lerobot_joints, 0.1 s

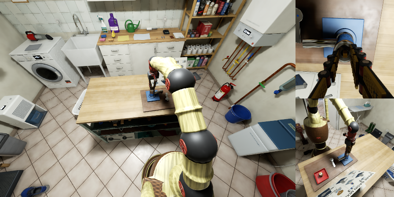R joints -23 35 22 61 0 61 -1, 699 282 1016, 1 1 -100, -41 91 0, 24. Torso joints 255. Camera 41 206 1737, 58 11 -81, 19 -98 0
{"j1.pos": -22.6, "j2.pos": 35.2, "j3.pos": 22.2, "j4.pos": 61.2, "j5.pos": 0.3, "j6.pos": 60.6, "j7.pos": -1.4, "grip.pos": 18, "t1.pos": 255.3}

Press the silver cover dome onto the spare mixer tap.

{"j1.pos": -22.7, "j2.pos": 34.8, "j3.pos": 22.2, "j4.pos": 61.5, "j5.pos": 0.2, "j6.pos": 60.6, "j7.pos": -1.3, "grip.pos": 18, "t1.pos": 254.5}
